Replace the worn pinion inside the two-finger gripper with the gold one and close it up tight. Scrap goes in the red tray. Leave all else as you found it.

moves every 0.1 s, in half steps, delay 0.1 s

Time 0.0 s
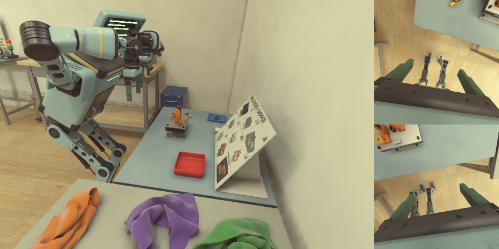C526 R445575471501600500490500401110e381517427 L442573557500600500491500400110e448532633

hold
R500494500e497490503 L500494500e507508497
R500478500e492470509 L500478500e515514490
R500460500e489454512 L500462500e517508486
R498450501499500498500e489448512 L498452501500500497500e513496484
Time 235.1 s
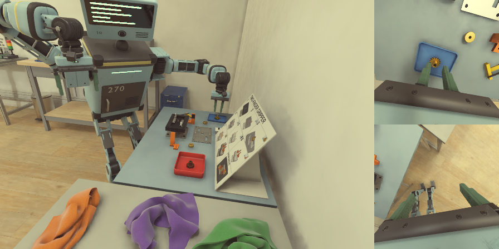C526 R402561434501600499421500439110e328500454 L559619545499600500401500514028e533561618

hold
hold
hold
hold
L499512496
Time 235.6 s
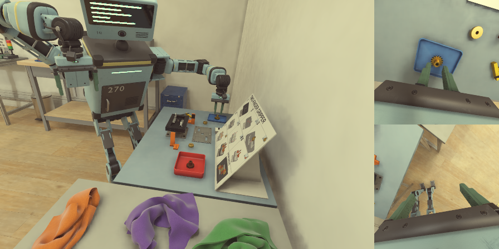C526 R402561434501600499421500439110e328499454 L560622547500600500401500514028e533561619

L499524493
L499528496
L500524500
L500514500
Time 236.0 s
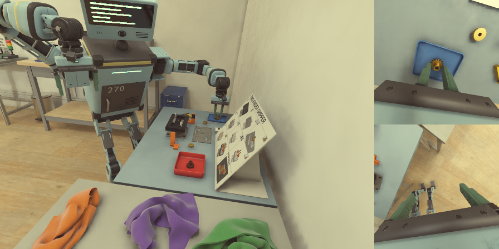C526 R402561434501600499421500439110e328499454 L560626546499600500401500514028e533562618

L500506500
hold
L500500500502500499472
hold
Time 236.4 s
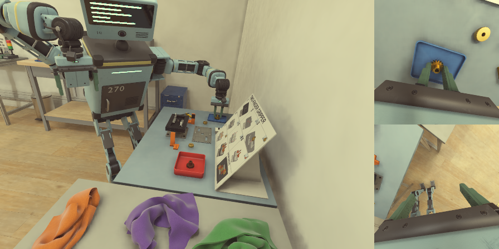C526 R402561434501600499421500439110e328499454 L560628546500600500401500514028e533563618

hold
hold
hold
hold
L500472500
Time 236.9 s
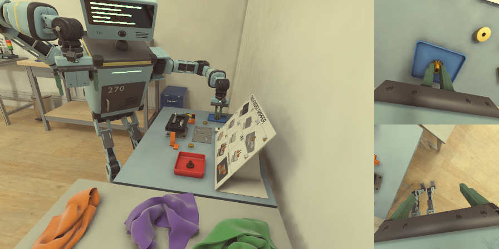C526 R402561434501600499421500439110e328499454 L560628546500600501401500514015e534563618

L495442497
L475426482
L456428464
L436450446500500500500
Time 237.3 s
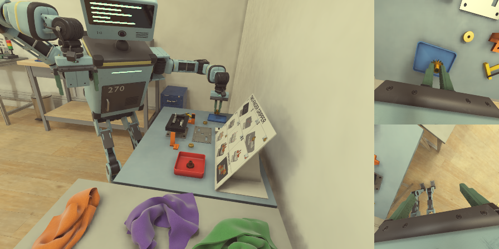C526 R402561434501600499421500439110e328499454 L557616543500600500401500514015e534561618

L423474436e518498455
L418486433e519502447
L418486433e518506439
L416488431
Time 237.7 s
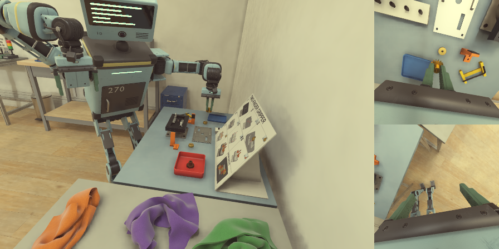C526 R402561434500600499421500439110e328500454 L542610531501600500401501514015e537561608

L418488433
L416486431
L416486431
L419488431500498500500
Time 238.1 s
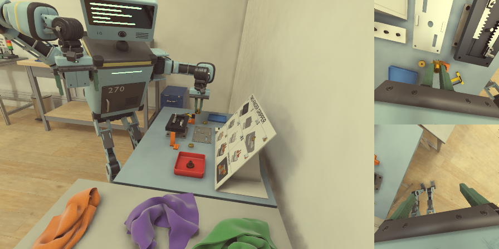C526 R402561434500600499421500439110e328500454 L522607514501600500401500514015e540563591

L419488431e495498404
L418488433e489494404
L423488436e484494410
L437490448
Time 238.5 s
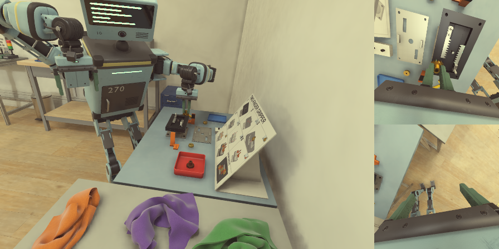C526 R402561434500600499421500439110e328500454 L504604500501600501401501513015e539563570

L456492464498500501500
L475496482
hold
hold
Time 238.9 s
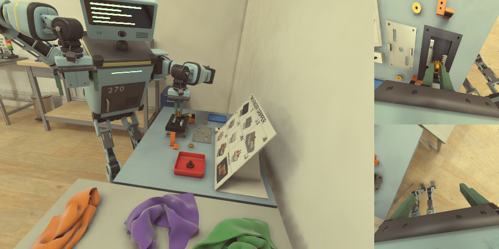C526 R402561434500600499421500439110e328500454 L496603493500600500401500513015e536563557

hold
L501516502500494500500
L501530502500488500500
L501528502500490500500
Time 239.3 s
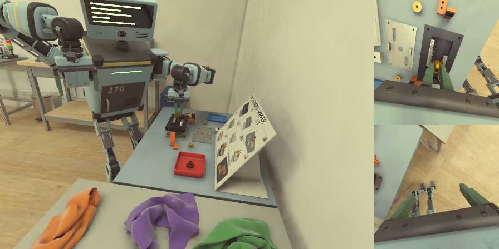C526 R402561434501600499421500439110e328500454 L496605493500600500401500510015e536563558

L500520500500494500500
L500516500
L500514500
L500514500
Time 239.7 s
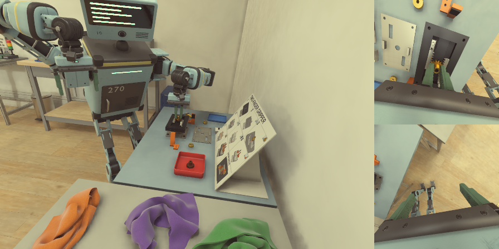C526 R402561434501600499421500439110e328500454 L496610493500600500400500506015e536566558

L500514500
L500514500
L500514500
hold
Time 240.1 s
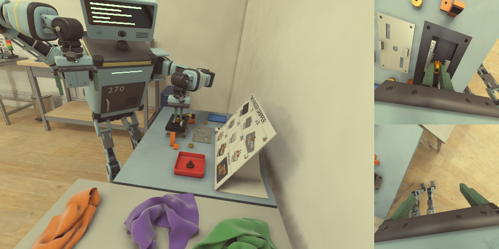C526 R402561434501600499421500439110e328500454 L496613493500600500400500506015e536568559

hold
hold
L500504500500500500511
hold
hold
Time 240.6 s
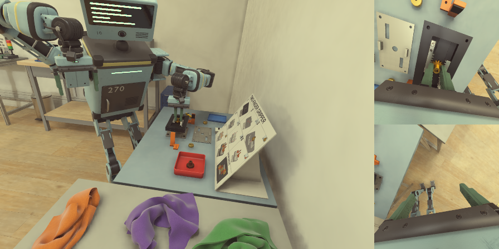C526 R402561434501600499421500439110e328500454 L496613493500600500400500506025e536568559

hold
L501486502
L503464500
L522458498500502500500
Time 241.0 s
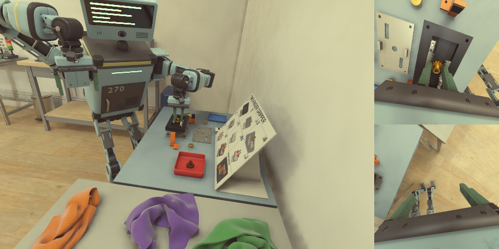C526 R402561434501600499421500439110e328500454 L496614493500600500400500506026e536568559

L555474495500504500500
L580496495500504500540
L590510494500504500540e509494531
L592518493500504500540e508496529
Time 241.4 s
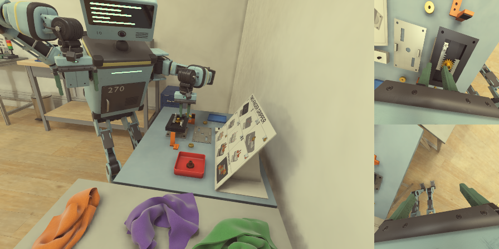C526 R402561434501600499421500439110e328500454 L506607492500600500400500508033e538565562

L590520494500502500540
L579534496500502500540
L563554496499504498500
L540560496499504498500
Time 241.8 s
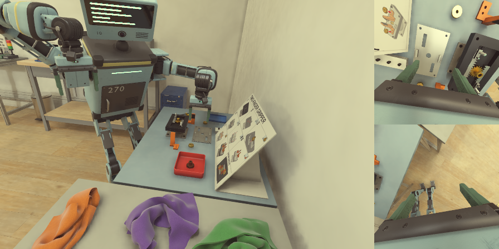C526 R402561434501600499421500439110e328500454 L526612491499600500401499511090e539566567

L518554501
L506538501
hold
hold
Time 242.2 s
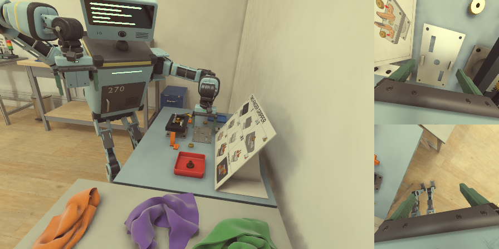C526 R402561434501600499421500439110e328500454 L531623491500600500401500513102e538570568

L499500498500502500500
hold
hold
L498512501
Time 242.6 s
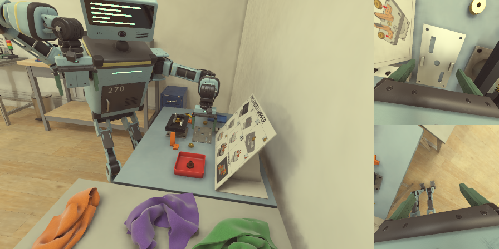C526 R402561434501600499421500439110e328500454 L531624491500600500401500513102e538570568

L497526500
L499530498
L502526499500502500500
L500516500
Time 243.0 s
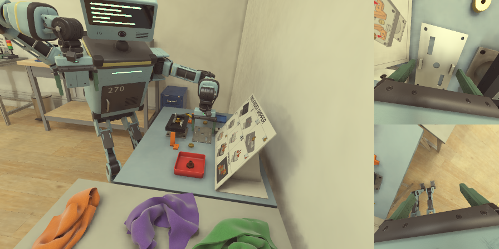C526 R402561434501600499421500439110e328500454 L531628491500600500401500513102e538572568

hold
L500500500
L500500500500500500476
hold
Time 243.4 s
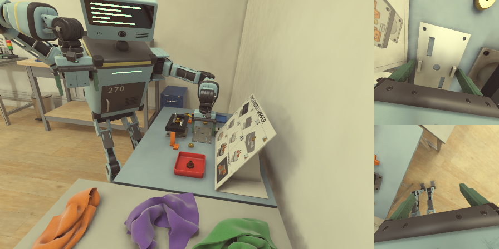C526 R402561434501600499421500439110e328500454 L531630491500600500401500514102e538573568

hold
hold
hold
hold
L500470500
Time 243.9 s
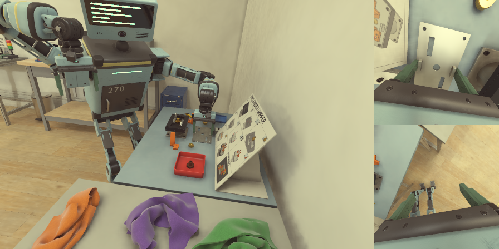C526 R402561434501600499421500439110e328500454 L531630491500600500401500514088e538573568

L500438500e506468501
L498410501e506456495
L493398501e505456496
L474400503e502460490
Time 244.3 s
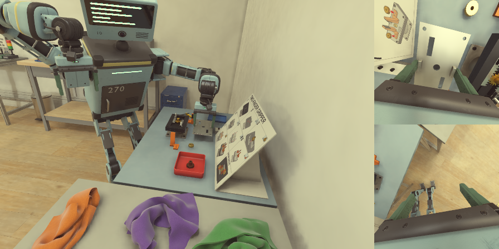C526 R402561434501600499421500439110e328500454 L531616491500600500401500514087e539568568

L449416507e501468492
L422452511e498484488
L402486512e497498487
L395508513e494506477
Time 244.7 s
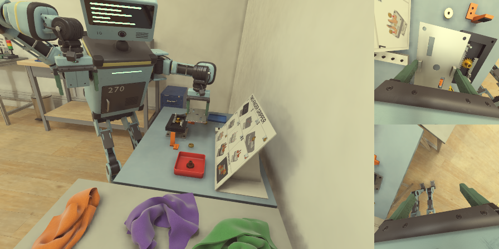C526 R402561434501600499421500439110e328500454 L521602492500600500401500514087e539561566

L400514513
L418512512
L439508508500498500500
L467506503
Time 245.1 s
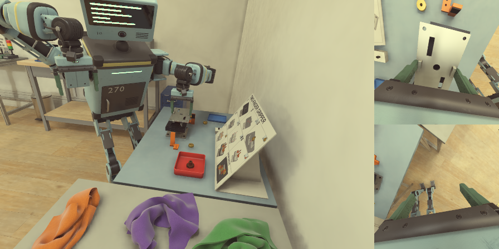C526 R402561434501600499421500439110e328500454 L498604495500600500401500514087e538563561

hold
hold
hold
hold
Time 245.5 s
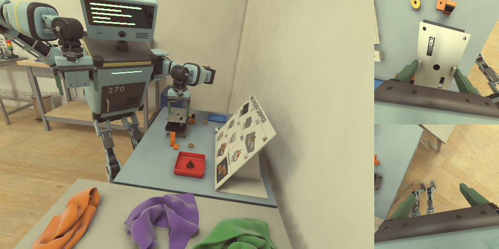C526 R402561434501600499421500439110e328500454 L496605495500600500401500513087e537564560

L501500492500502500500
L503502485
L501508489
L501512494
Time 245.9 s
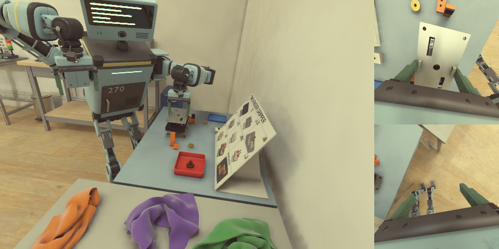C526 R402561434501600499421500439110e328500454 L496605494500600500401500514087e537564558

L499514498498500501500
L500514500
L501516502
L500516500
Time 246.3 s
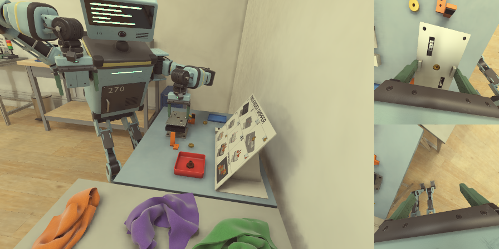C526 R402561434501600499421500439110e328500454 L496609493500600500401500514087e536566559

L500516500
L500514500
L500508500
hold
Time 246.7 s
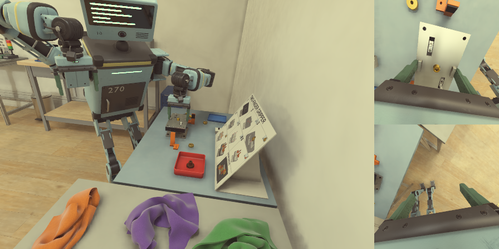C526 R402561434501600499421500439110e328500454 L496612493500600499401500514088e536567559

hold
L500502500500500500514
hold
hold
hold
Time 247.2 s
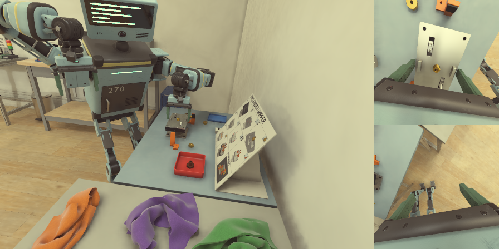C526 R402561434501600499421500439110e328500454 L496612493500600500401500514102e536568559

L500496500
L501474502
L508450504
L537454511
L570470520e515478547
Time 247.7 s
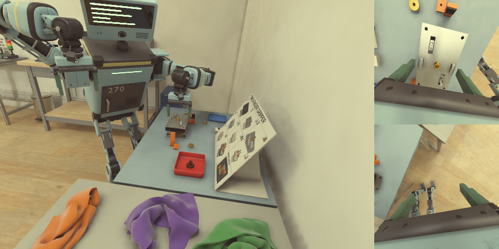C526 R402561434501600499421500439110e328500454 L496609493500600500401500514102e537565559

L588496527e516488562
L597514528500502500500
L599524528
L599522528
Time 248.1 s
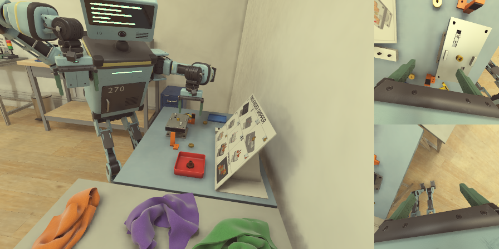C526 R402561434501600499421500439110e328500454 L514605499499600500401500515102e540563571

L600522522
L601522517
L602522508
L603524497500502497460e500498497
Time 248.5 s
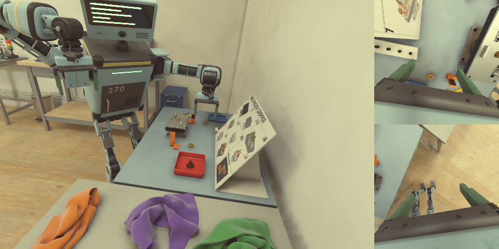C526 R402561434501600499421500439110e328500454 L536610503499600500401499515102e540565580

L600522487499502498460e499496480
L600522481500500500460
L598524475500500500460
L588526475500500497460
